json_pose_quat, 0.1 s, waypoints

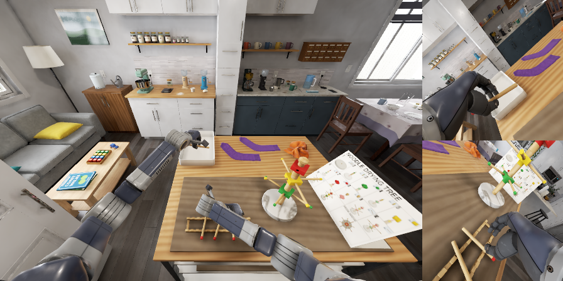R 450 -105 977, 1 -9 -100, 23 -97 9, 26, tips 15 27 124, 24 68 125, 7 67 125, -10 40 66, -21 39 60. L 713 79 1227, 30 -8 -95, -93 21 -31, 6, tips 14 -36 124, 24 -57 125, 6 -57 125, -10 -43 56, -22 -42 51. Base. Head 0 37. Camera 123 4 1713, 79 0 -61, 0 -100 0
{"right": {"position": [0.450, -0.105, 0.977], "rotation": [0.047, 0.992, 0.117, 0.000], "gripper": 0.026, "thumb": [0.015, 0.027, 0.124], "index": [0.024, 0.068, 0.125], "middle": [0.007, 0.067, 0.125], "ring": [-0.010, 0.040, 0.066], "little": [-0.021, 0.039, 0.060]}, "left": {"position": [0.713, 0.079, 1.227], "rotation": [0.096, -0.614, 0.773, -0.126], "gripper": 0.006, "thumb": [0.014, -0.036, 0.124], "index": [0.024, -0.057, 0.125], "middle": [0.006, -0.057, 0.125], "ring": [-0.010, -0.043, 0.056], "little": [-0.022, -0.042, 0.051]}, "base": [0.000, 0.000, 0.000], "head": [0.001, 0.650]}

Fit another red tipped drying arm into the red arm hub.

{"right": {"position": [0.450, -0.107, 0.977], "rotation": [0.046, 0.992, 0.117, 0.000], "thumb": [0.014, 0.027, 0.124], "little": [-0.021, 0.039, 0.059]}, "left": {"position": [0.711, 0.076, 1.228], "rotation": [0.097, -0.618, 0.770, -0.125], "gripper": 0.000, "thumb": [0.016, -0.046, 0.121], "index": [0.023, -0.052, 0.124], "middle": [0.006, -0.053, 0.123], "ring": [-0.010, -0.042, 0.056], "little": [-0.021, -0.041, 0.051]}, "base": [0.000, -0.001, -0.001], "head": [0.014, 0.654]}
